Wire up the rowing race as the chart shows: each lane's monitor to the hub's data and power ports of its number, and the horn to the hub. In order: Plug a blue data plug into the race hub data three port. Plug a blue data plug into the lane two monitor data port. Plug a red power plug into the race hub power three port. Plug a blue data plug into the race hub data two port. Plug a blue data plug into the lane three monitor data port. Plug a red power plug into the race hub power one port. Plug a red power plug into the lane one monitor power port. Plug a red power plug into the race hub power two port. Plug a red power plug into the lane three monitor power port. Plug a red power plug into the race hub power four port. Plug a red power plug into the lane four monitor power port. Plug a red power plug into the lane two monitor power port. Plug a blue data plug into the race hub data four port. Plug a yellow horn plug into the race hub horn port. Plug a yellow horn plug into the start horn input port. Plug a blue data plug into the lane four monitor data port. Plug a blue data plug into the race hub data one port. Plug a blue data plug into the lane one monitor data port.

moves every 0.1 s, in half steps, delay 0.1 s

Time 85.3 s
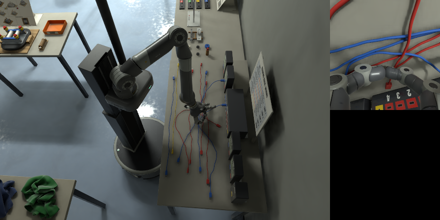C558 R539871449542589484557488581000t500489659i530624657m500509661r470621661e499722504

Rt500503498i500493506r500499500
Rr500501499
Rt500499499i500497502m500500498r500502498
Rt500491500i500503498m500508499r500506495
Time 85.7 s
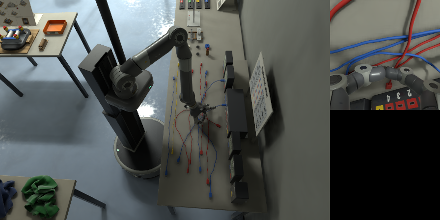C558 R539871449542589484557488581000t500489658i530618662m500509661r470617664e499722504

Rt500487501i500506495m500513499r500507493
Rt500488500i500506495m500512500r500508492
Rt500493500r500505496
Ri500503497r500503497
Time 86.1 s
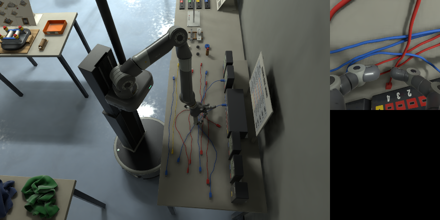C558 R539871449542589484557488581020t500477658i530622659m500521660r470621661e499721504

Rr500505496
R500498500m500499500
R500486500r500502498
R500472500t500501500
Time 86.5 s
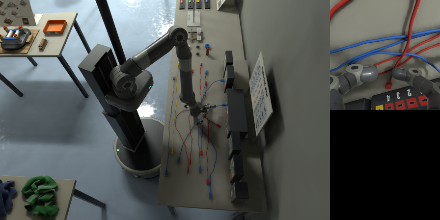C558 R539871449542589484557488581022t500476658i530622659m500522660r470625657e499721504

R499462498
R500460500
R500476500
hold
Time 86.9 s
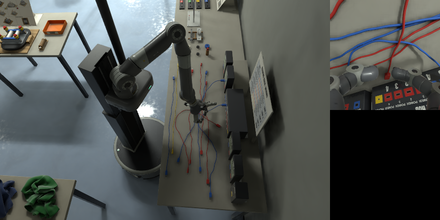C558 R539863449542589484557488581021t500477658i530622659m500521660r470625657e496712502

R500500500
hold
R502496499
R516488492
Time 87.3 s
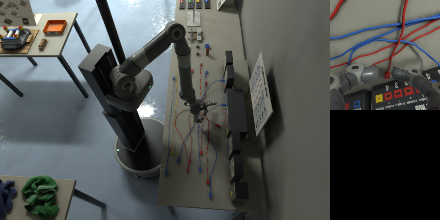C558 R539862449542589484557488581020t500477658i530622659m500521660r470625657e496712502

R533480486
R546488480500498500500
R553502477
R548510480
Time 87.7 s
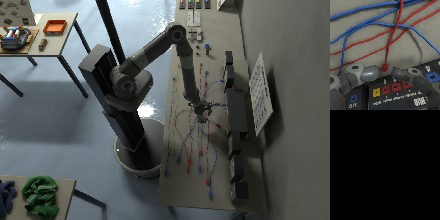C558 R549860445543589484556488582020t500477658i530622659m500521660r470625657e498710494

R535510486
R516504492500500500500
R504500498
hold
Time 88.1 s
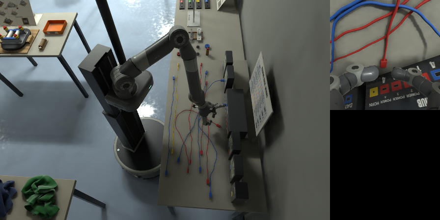C558 R554862443542589484556488582020t500477658i530622659m500521660r470625657e500711491

hold
R505506496500492500500
R512512492500484500500
R515516491500480500500
R516516492500480500500
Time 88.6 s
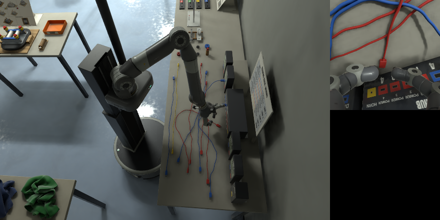C558 R556863442543589487550488586020t500477658i530622659m500521660r470625657e503714487

R522522490500480500500e518526476
R524528486500478500500e521534470
R524530486502486499500e519532475
R518528491
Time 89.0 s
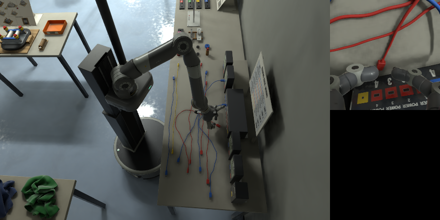C558 R560868440544589493537489592020t500477658i530622659m500521660r470625657e506718483

R507522497i500504496
R502516499i500504496
R500512500i500505495
R500508500i500505495
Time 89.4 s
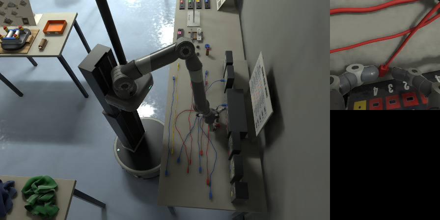C558 R562873439545589495535487593020t500477658i530624658m500521660r470625657e508723481

R500504500i500505495
hold
Ri500503496
Ri500502497
Rt500499501i500502497
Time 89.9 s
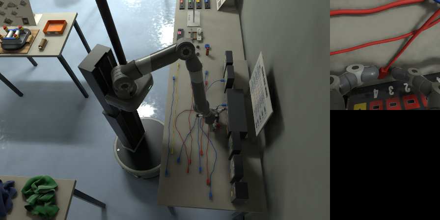C558 R562874439545589495535487593020t500477657i530626655m500521660r470625657e508724481

R504500498498494501500i500503495
R505498497498490501500i500504494
R507500497500492500500t500499501i500505493
R507502497i500506492
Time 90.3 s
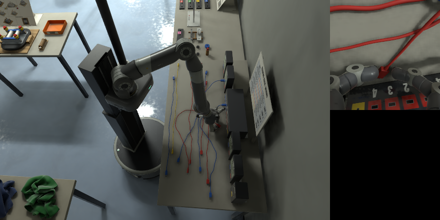C558 R563874439545589496531488594020t500477658i530625657m500521660r470625657e508724480

Ri500507491
Ri500508490
Rt500499500i500508489
Ri500508489
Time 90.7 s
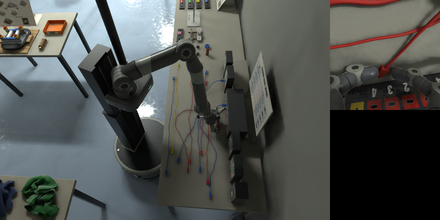C558 R564874438545589497530488595020t500477658i530627654m500521660r470625657e509725479

Ri500507490
Rt500504500i500499501m500495500
Ri500495505
Ri500495505m500495500
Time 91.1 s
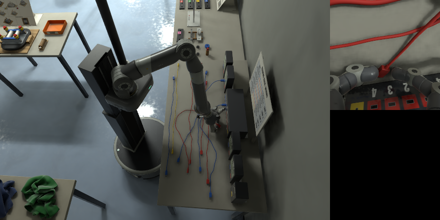C558 R564874438545589497530488595019t500477657i530630651m500520660r470625657e509725479

Rt500500501m500501500
Rt500501499i500499501m500497498r500499501
Rt500502499i500498502m500495498r500494505
Ri500496504m500494498r500493506
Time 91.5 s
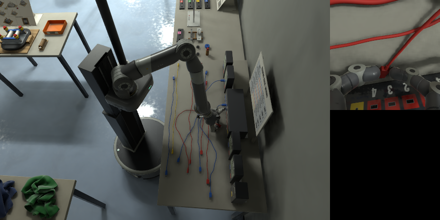C558 R564874438545589497530488595013t500480658i530623659m500517659r470624657e509725479

R500496500t500503499i500493506m500495498r500492506
R496494502500502500500i500491507m500495498r500492506
R483496506500508500500t500504499i500492506m500495498r500492506
R470500512500514500500t500504498i500491506m500494497r500492505
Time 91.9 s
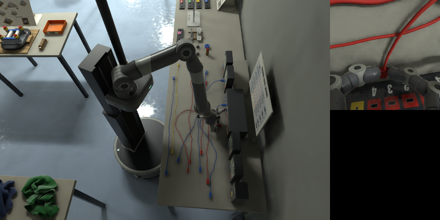C558 R564873439545589497530488594010t500481657i530618663m500514659r470616664e509724479

R466502516498520501500t500505498i500492505m500493497r500492505
R471500514498524501500t500506497i500492505m500492496r500492505
R478500510499524498500i500492505m500491496r500492505
R484502508500518500500i500492505r500492505
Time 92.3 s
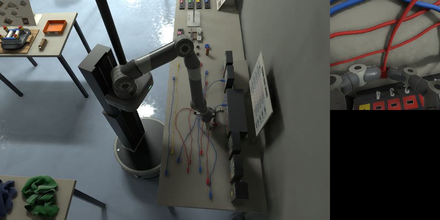C558 R556873442544589490546487588010t500481658i530608670m500514659r470605671e506723488

R493504503498508501500t500506497i500492504r500491504
R497506499
R499506498
Ri500492505r500498501
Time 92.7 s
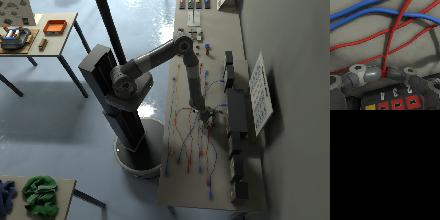C558 R555874443544589488551487585009t500481658i530606671m500514660r470596675e506723489

hold
hold
Rt500508496i500495503m500488494r500502499
R499504498t500511494i500498501m500483490r500505498
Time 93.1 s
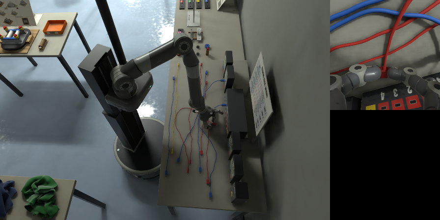C558 R555873443544589488551486585009t500481658i530606671m500514660r470594676e506723489

R499496498i500499500m500482490r500507497
R499488498496500502500t500513493m500481489r500506497
R500472500i500498501m500480488r500504498
R502458499t500514492i500498501
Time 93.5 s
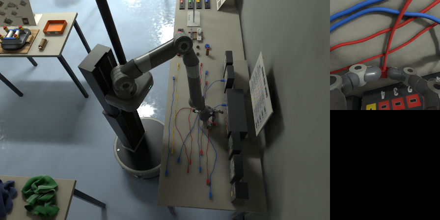C558 R555872442543589488551487585009t500481658i530605671m500514660r470600674e505722489

R502452499
R499452498t500515491i500498501m500479487
R500470500i500498501m500478486r500499501
R500490500
